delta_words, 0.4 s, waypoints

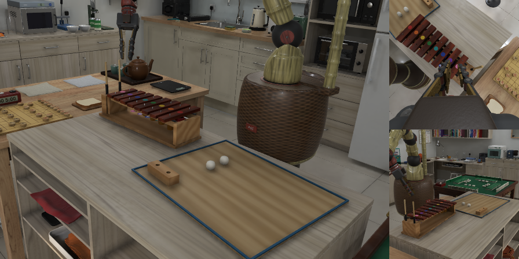R -280 328 1612, 1 87 -48, -100 0 0, 20. Base. Camera 607, 2 38 92, 100 -5 0

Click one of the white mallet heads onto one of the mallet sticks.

R right 97 down 36 near 108 tipaway 7 cw 9 tipright 3 open 25 B500500500
